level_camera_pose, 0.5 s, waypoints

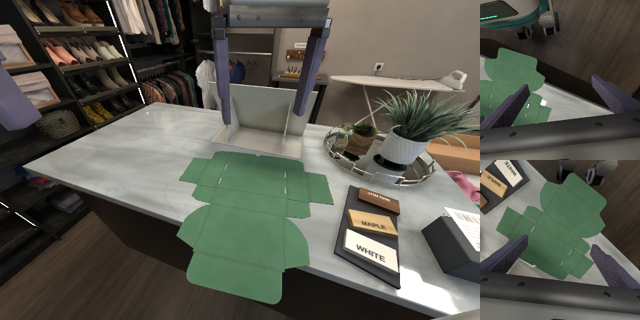R 44 120 287, 0 100 0, -97 0 -25, 128. L -246 52 109, 0 100 0, -97 0 -25, 128. Base. Head -14 39. Camera 440, 0 63 78, 100 0 0
R511530322500600500403500475128 L438513277500600500403500475128 B500500500 E500500

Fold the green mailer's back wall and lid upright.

R511530321500600500403500475128 B500500346 E502499
